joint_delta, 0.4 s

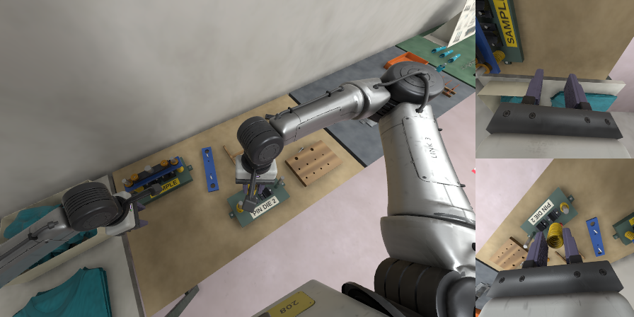R joints 96 42 -95 133 104 -81 -65, 327 -121 270, -20 10 -97, 42 91 1, 29. L joints 75 55 -84 128 80 -90 -17, 400 221 196, 0 0 -100, -100 0 0, 38. Torso joints 372. Base. Head -24 62. Camera 218 -26 702, 42 -19 -89, -41 -91 0

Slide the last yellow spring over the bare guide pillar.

R533661493479527478505471 L511501490500504504501500 T498 B500500500
